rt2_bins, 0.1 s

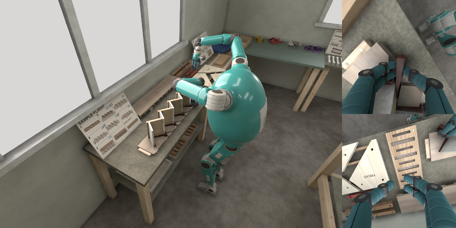R 451 -397 239, 0 0 -100, 19 98 0, 20, tips 0 -19 145, 12 18 147, -12 18 146. L 334 -147 31, 14 4 -99, -75 66 -7, 12, tips 0 16 145, 12 -13 146, -12 -13 146. Base. Camera -183 1094 1064, 39 -65 -65, -86 -51 -1

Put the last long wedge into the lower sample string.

0 128 128 128 128 128 128 214 128 128 128 128 128 128 128 128 128 128 128 128 128 128 128 221 128 127 128 128 125 128 128 128 128 128 128 128
